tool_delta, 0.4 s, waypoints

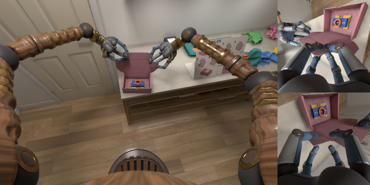R 113 663 672, -60 80 8, -43 -40 81, 58, tips 0 -39 179, 39 0 179, 0 39 179, -39 0 179. L -92 622 676, 74 67 -3, -48 50 -72, 11, tips 0 15 179, 15 0 180, 0 -16 179, -15 0 180. Base. Head 0 58. Camera 1680, 0 85 53, 100 0 0

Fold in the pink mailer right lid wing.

R505504505500500500500i500500500m500500500r500500500 L500500500500500500489t500488494i483500491m501515492r517500491
